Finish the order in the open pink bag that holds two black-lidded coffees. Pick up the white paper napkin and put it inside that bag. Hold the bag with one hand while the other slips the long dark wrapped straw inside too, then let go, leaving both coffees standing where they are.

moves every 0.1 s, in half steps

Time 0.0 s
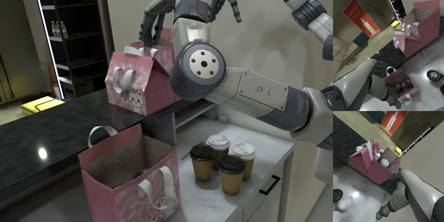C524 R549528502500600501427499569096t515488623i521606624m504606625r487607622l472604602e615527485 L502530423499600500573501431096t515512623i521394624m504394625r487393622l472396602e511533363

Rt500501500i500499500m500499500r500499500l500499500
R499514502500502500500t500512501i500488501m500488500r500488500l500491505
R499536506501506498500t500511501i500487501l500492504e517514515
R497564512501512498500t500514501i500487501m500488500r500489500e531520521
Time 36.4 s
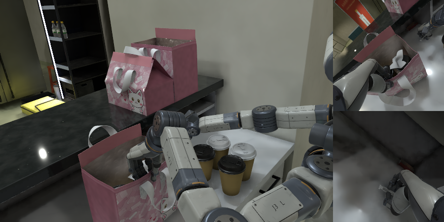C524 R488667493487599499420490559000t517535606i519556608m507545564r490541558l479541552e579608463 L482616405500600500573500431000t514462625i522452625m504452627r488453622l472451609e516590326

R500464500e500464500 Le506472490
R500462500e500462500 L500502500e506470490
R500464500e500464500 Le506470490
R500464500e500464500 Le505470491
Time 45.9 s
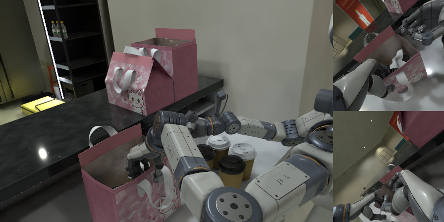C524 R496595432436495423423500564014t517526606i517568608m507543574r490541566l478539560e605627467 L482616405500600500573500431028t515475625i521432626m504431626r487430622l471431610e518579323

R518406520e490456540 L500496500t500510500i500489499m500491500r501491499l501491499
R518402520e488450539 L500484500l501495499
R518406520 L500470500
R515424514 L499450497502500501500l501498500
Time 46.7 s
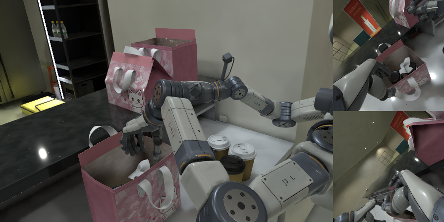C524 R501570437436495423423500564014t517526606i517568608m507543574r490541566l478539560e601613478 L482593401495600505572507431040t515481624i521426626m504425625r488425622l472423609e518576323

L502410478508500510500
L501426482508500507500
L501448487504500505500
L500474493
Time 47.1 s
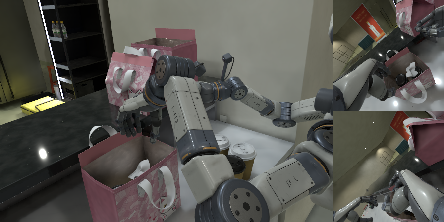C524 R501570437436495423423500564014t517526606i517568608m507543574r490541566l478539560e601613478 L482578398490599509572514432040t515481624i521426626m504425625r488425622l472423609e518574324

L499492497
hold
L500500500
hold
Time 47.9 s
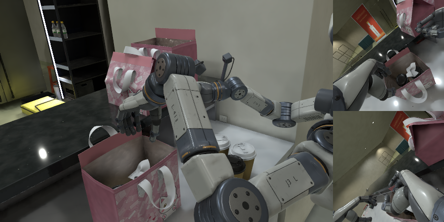C524 R501570437436495423423500564014t517526606i517568608m507543574r490541566l478539560e601613477 L482578398490599509572513432040t515481624i521426626m504425625r488425622l472423609e518574324

done
